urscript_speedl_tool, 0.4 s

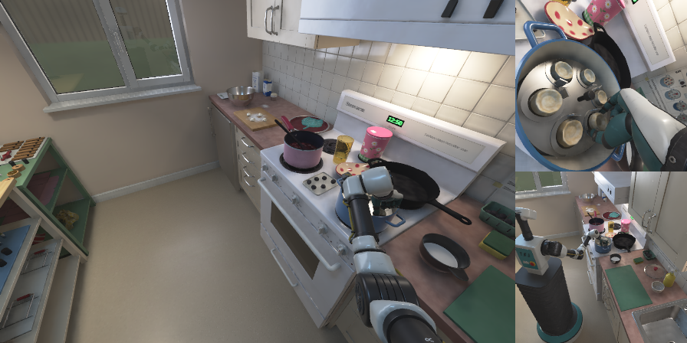R 447 574 486, 17 97 -19, 73 0 68, 17, tips 16 24 125, 15 70 125, 7 44 66, -10 41 59, -21 40 53. Base. Head 2 38. Camera 1564, 0 62 79, 100 0 0

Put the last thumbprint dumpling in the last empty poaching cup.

speedl(in_tool([0.000, 0.000, 0.000, 0.00, 0.00, 0.00]), a=5)
rq_move(177)
set_thumb([0.000, -0.027, 0.000])
set_index([0.000, 0.029, 0.000])
set_middle([0.000, 0.000, 0.010])
set_ring([0.000, 0.000, 0.005])
set_little([-0.001, 0.000, 0.005])
set_base([0.000, 0.000, 0.000])
set_head([0.00, 0.00])
